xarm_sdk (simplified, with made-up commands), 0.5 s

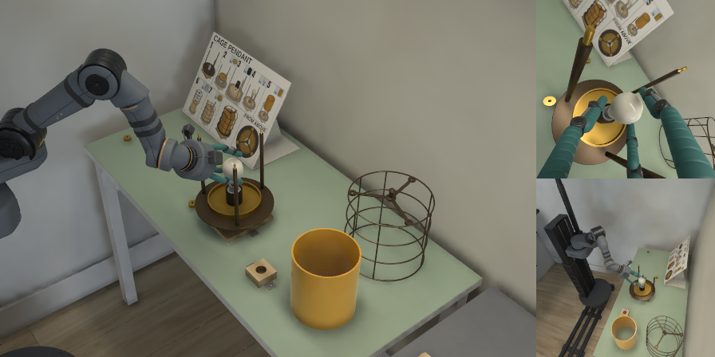R 696 -169 177, 76 17 -63, 61 13 78, 72. Base. Camera -101 -1406 1333, 46 62 -63, 80 -60 -1
arm.set_servo_cartesian([695.8, -168.7, 177.3, 128.9, -0.2, 102.5])
arm.set_gripper_position(477)
base.move(0.0, 0.0, 0.0)

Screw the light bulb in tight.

arm.set_servo_cartesian([698.5, -168.5, 176.9, 148.7, -0.3, 102.0])
base.move(0.0, 0.1, 0.0)
